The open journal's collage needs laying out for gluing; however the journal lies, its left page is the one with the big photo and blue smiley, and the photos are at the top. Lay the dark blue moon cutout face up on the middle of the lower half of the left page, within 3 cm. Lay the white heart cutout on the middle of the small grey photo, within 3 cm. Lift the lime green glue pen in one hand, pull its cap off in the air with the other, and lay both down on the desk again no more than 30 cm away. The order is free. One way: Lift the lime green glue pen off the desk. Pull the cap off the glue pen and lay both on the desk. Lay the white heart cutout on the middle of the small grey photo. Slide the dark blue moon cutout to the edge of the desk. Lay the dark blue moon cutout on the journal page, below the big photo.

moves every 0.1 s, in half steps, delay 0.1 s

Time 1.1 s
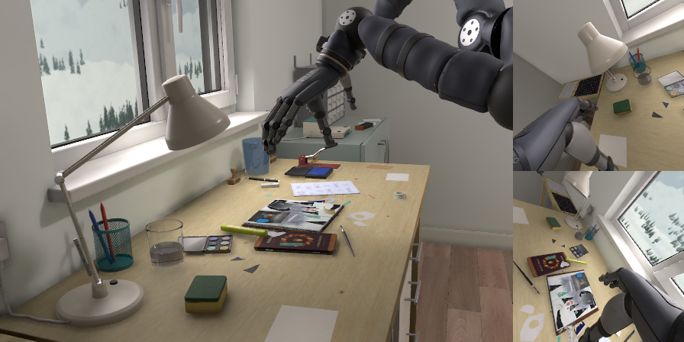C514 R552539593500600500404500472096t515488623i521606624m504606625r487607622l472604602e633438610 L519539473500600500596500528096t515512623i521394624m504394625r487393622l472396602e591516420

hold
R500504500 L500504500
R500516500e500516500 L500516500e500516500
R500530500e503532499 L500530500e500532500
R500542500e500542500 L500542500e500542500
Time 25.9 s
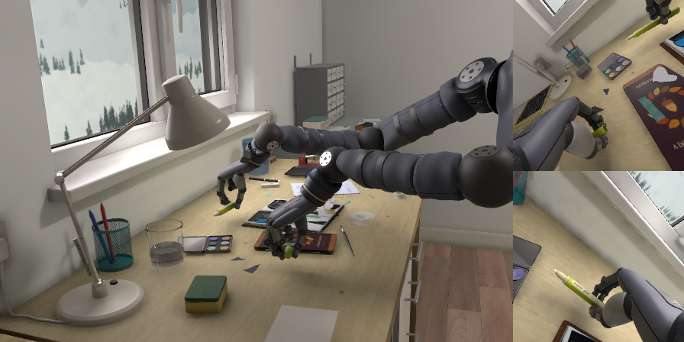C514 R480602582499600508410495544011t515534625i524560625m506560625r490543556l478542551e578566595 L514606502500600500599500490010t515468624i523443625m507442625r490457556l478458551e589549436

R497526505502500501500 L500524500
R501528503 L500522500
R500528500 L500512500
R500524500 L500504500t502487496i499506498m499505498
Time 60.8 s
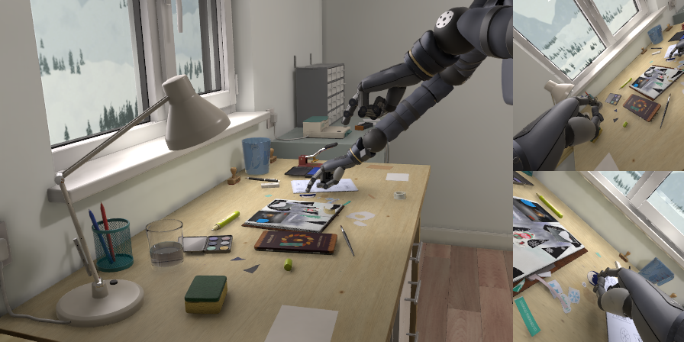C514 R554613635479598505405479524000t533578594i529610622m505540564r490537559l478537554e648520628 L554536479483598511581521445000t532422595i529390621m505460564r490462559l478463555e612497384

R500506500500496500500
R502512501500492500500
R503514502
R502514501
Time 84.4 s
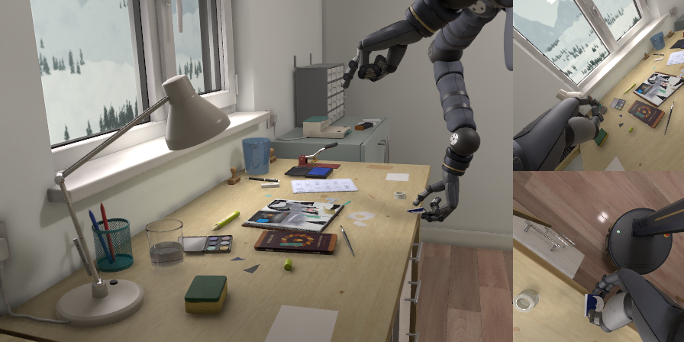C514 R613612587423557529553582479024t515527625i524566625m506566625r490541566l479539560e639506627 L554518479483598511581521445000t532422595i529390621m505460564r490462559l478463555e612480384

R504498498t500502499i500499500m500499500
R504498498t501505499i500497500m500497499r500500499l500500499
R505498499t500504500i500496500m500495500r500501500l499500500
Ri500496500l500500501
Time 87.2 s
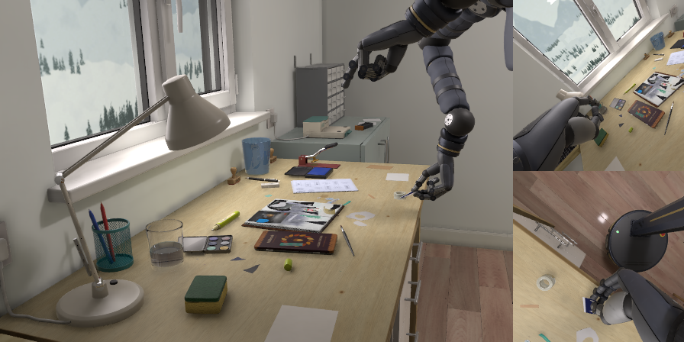C514 R610599588424557529554582479000t515541624i524553625m506551625r490542556l478542551e632496631 L554518479483598511581521445000t532422595i529390621m505460564r490462559l478463555e612480384

hold
R497500498
R478498494500504500500
R457498486498506499500
R433498479498508499500
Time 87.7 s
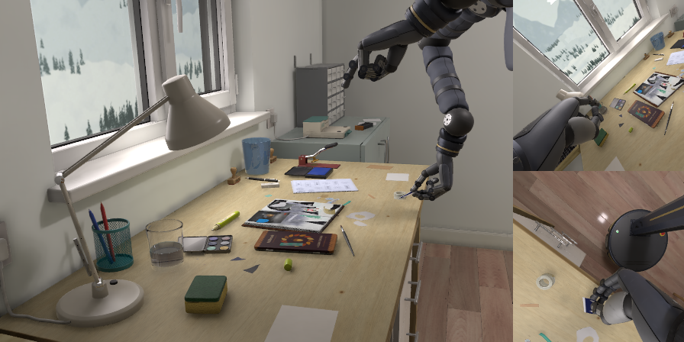C514 R608599587424557530553582479000t515541624i524553625m506551625r490542556l478542551e631496631 L554518479483598511581521445000t532422595i529390621m505460564r490462559l478463555e612480384

R419496475499510497500
R414496472499510497500
R412496471498510499500
R414496472500510500500
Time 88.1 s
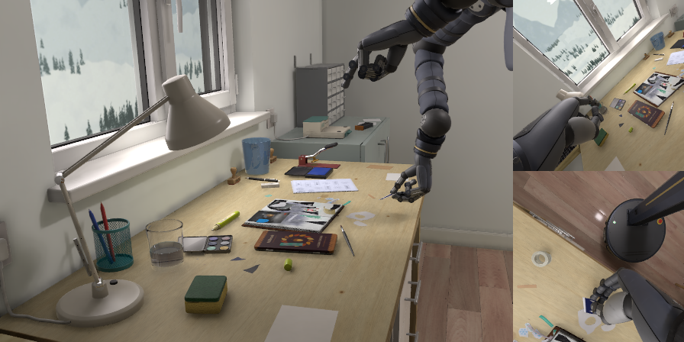C514 R592599582427559535553581474000t515541624i524553625m506551625r490542556l478542551e627502629 L554518479483598511581521445000t532422595i529390621m505460564r490462559l478463555e612480384

R414496472500510500500
R414496472499510497500
R414496472499510497500
R413496474498510499500
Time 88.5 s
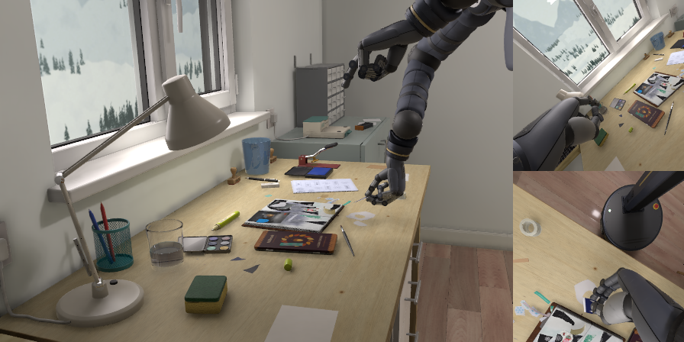C514 R570598575431560541551580469000t515541624i524553625m506551625r490542556l478542551e620514621 L554518479482598511581521445000t532422595i529390621m505460564r490462559l478463555e612480384

R413496474498510499500
R414496472498510499500e463546452
R415496471500510500500
R419498473500510500500
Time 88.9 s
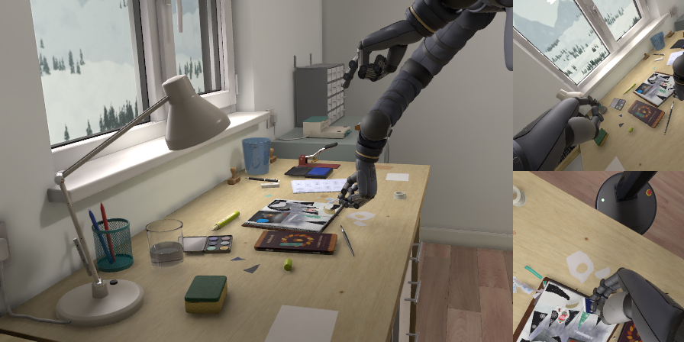C514 R553597570435561545550579465000t515541624i524553625m506551625r490542556l478542551e614522613 L554518479483598511581521445000t532422595i529390621m505460564r490462559l478463555e612480384

R424500476498510499500
R445512483498508496500
R466522491496504495500
R484526495496500495500
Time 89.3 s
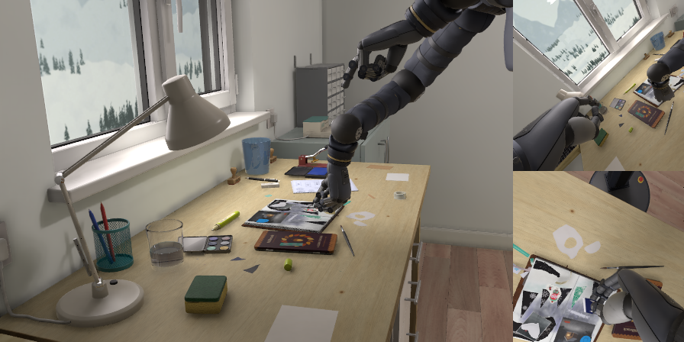C514 R537599565440563549549578460000t515541624i524553625m506551625r490542556l478542551e604529601 L554519479483598511581521445000t532422595i529390621m505460564r490462559l478463555e612480384

R496526500494500494500t500507498i499497499m500497498r500501500
R496518502490500489500t500502499i500499499m500499499
R494508506485500482500t500499500i500501500m500501500r500499500
R493502508483500478500t500498500i500502500m500502500r500499500
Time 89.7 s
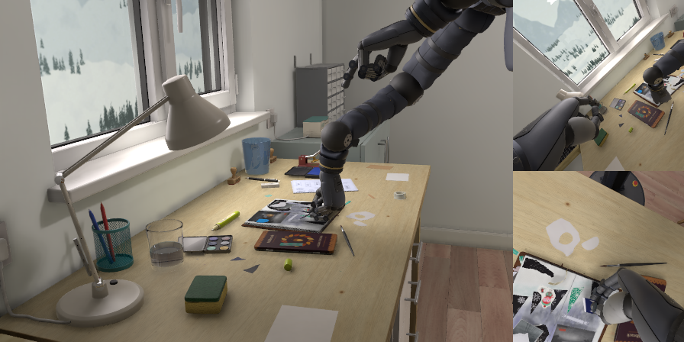C514 R535604565445570545554571456000t515540624i524553625m506552625r490543556l478542551e602529600 L554518479482598511581521445000t532422595i529390621m505460564r490462559l478463555e612480384

R491502507483500478500t500499500i500501500m500501500
R491504507481500477500t500499500i500502500m500501500
R493506508479500476500t500495500i500506500m500506500r500500501l500499501
R494508506478500475500t500493500i500507500m500507500r500498503l501497503
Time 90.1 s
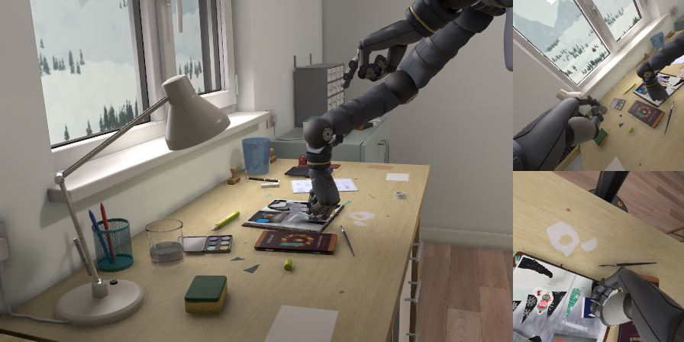C514 R534605566458584534565554447001t515538624i524555625m506554625r490542556l478542551e598528598 L554518479483598511581521445000t532422595i529390621m505460564r490462559l478463555e612480384

R492508505479500473500i500506500r500499506l500499504
R492506505477500472500t500498501i500503501l500499503
R492504505479500473500r500500503l500500505
R496502502487500483500t500501500i500503501r500500505l501499505
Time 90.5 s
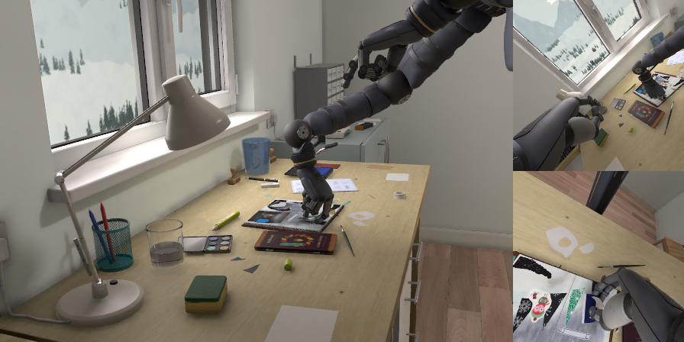C514 R533607566474594521573533440013t515532624i524561624m506561625r490540561l478540554e593527594 L554518479483598511581521445000t532422595i529390621m505460564r490462559l478463555e612480384

Rt501505499i500501500m500498500r500500503l501500503
R502502501t501507498i500499500m500497499r500501499l501501498
Rt500505498i500499500m500498499r500500497l501500497
Rt500505499m500498499l500500498
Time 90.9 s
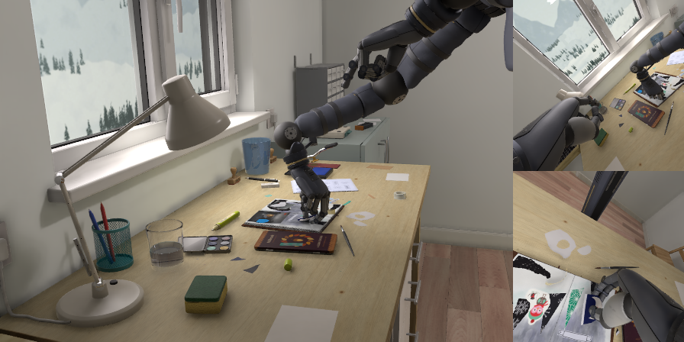C514 R533607566482597515575524438012t515534624i523561625m506560625r490541564l479540558e590527591 L554518479483598511581521445000t532422595i529390621m505460564r490462559l478463555e612480384

R502504501496500495500t500502500m500499500r500499500l500500501
R502504501491500488500t500497500i500502500m500503500r500500502l500500502
R503504499488500486500t500494500i500503500m500504500
R501506498486500485500i500503500m500504500r500500502l500500502
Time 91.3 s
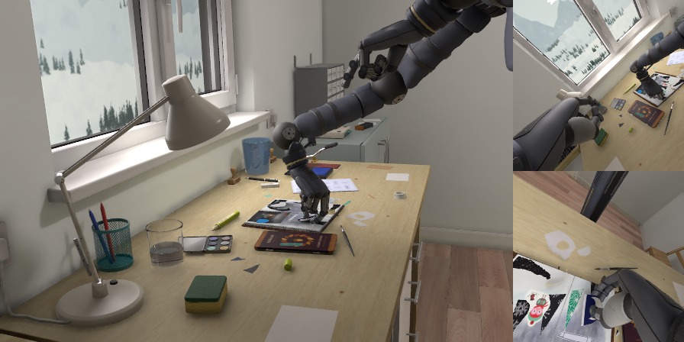C514 R533607566485598512576519438013t515534624i524562625m506561626r490540563l479540557e589527590 L554518479482598511581521445000t532422595i529390621m505460564r490462559l478463555e612480384

R500506500487500483500t500493500i500505500m501505500r500500502
R500504500489500484500i500508501m501506500
R503502499491500488500i500509501m500507500
R504502498492498490500t500496501i501510501m500507501
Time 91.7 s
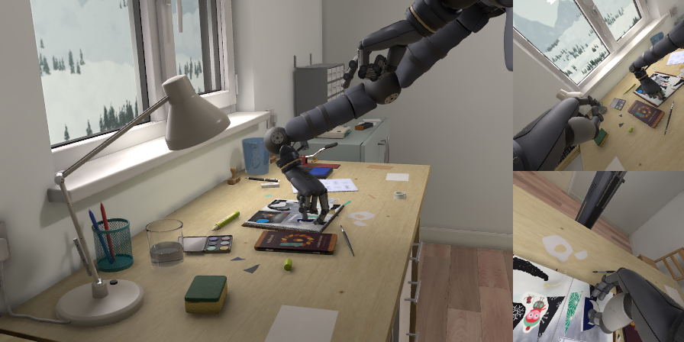C514 R534608566497600502577503437024t515526624i523565625m507566625r490540566l479540559e583525583 L554518479483598511581521445000t532422595i529390621m505460564r490462559l478463555e612480384

R504502498493498491500i501508500m500503500
R504502498495500492500t500496500i500502500
R503504499t500497500i500498500
R503506499
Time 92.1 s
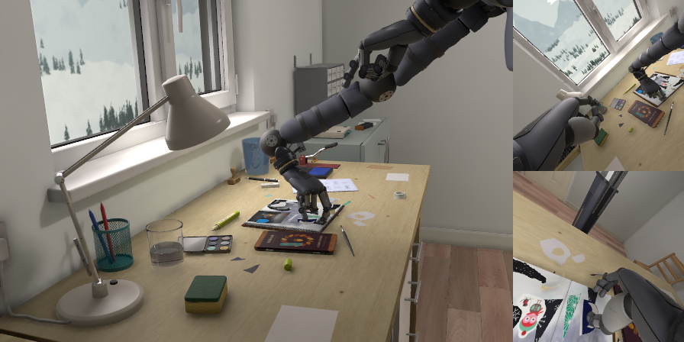C514 R535607565504600496577495437036t515522624i524574625m507572625r490540566l479540559e578523578 L554518479482598511581521445000t532422595i529390621m505460564r490462559l478463555e612480384

hold
hold
hold
hold
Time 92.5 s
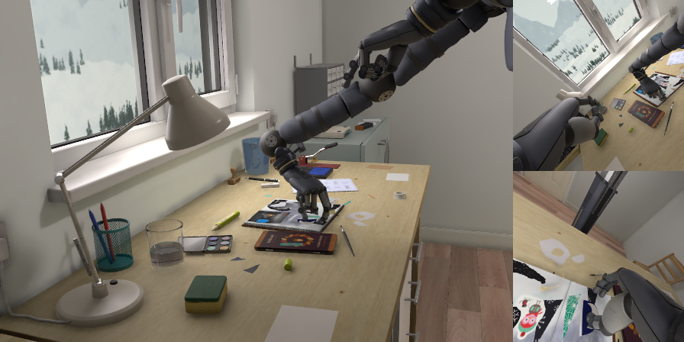C514 R535607565504600497578495437036t515521624i524572625m507572625r490540566l479540559e578523578 L554518479482598511581521445000t532422595i529390621m505460564r490462559l478463555e612480384

R503488499t500495500i500504500m500504500
R504472500t500493500i500505500m500505500
R504460505500502500500t500487500i500512500m500512500
R510456506501504503500t500491500i500510500m500511500
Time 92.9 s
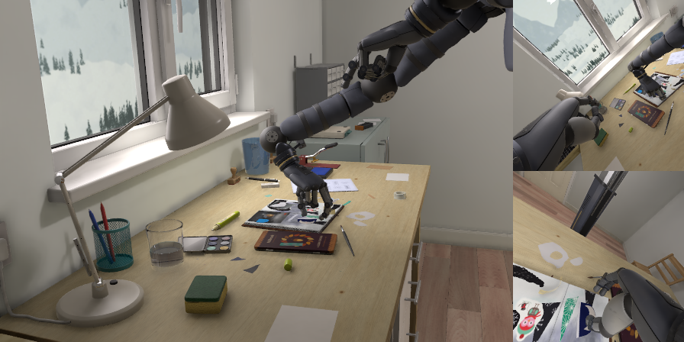C514 R535602565504600497577495437049t515514624i524578626m507578625r490540566l479540559e582524584 L554519479483598511581521445000t532422595i529390621m505460564r490462559l478463555e612480384

R523448512506506506500
R535442516509510508500m500503500
R540438519508512510500
R542438520508514510500
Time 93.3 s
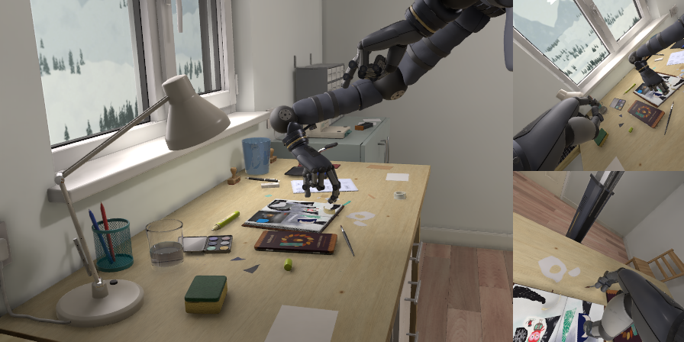C514 R542590569498600503573504431062t515508624i524585625m507586625r490540566l479540559e595524600 L554518479483598511581521445000t532422595i529390621m505460564r490462559l478463555e612480384

R541438517508512510500
R537442515507512509500
R530454513506510506500
R521468508505506503500
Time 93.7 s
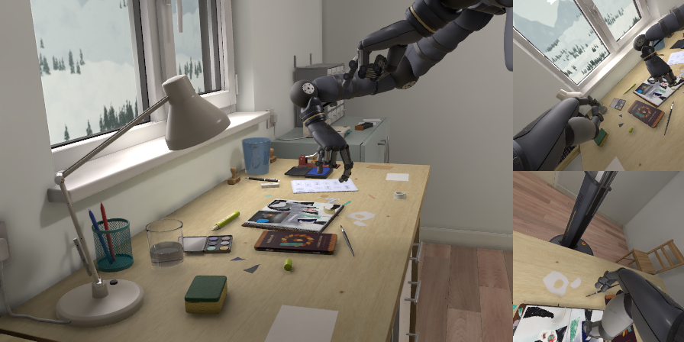C514 R549577573491599509566513426062t515508624i524585625m507586625r490540566l479540559e606517613 L554518479483598511581521445000t532422595i529390621m505460564r490462559l478463555e612480384

R510484503
R502496501
hold
hold
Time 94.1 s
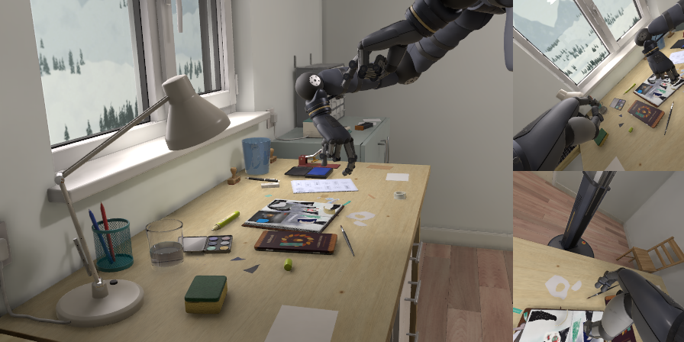C514 R551575573491599510565514425062t515508624i524585625m507586625r490540566l479540559e607516615 L554518479483598511581521445000t532422595i529390621m505460564r490462559l478463555e612480384

hold
hold
hold
hold
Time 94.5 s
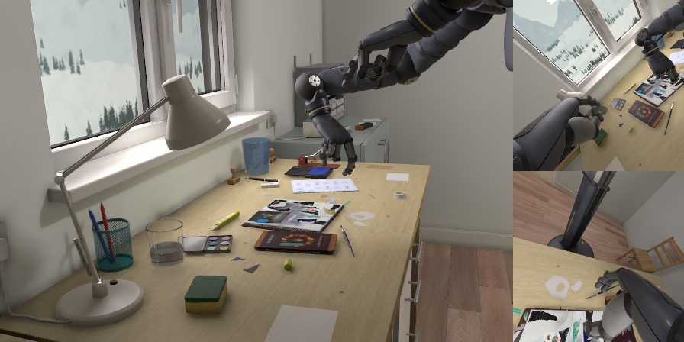C514 R551575573491599510565514425062t515508624i524585625m507586625r490540566l479540559e607516615 L554518479483598511581521445000t532422595i529390621m505460564r490462559l478463555e612480384

hold
hold
hold
hold
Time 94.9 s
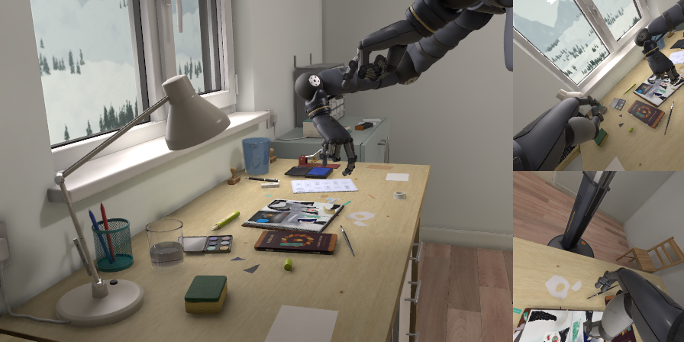C514 R551576573491599510565514425062t515508624i524585625m507586625r490540566l479540559e607516615 L554518479483598511581521445000t532422595i529390621m505460564r490462559l478463555e612480384

done
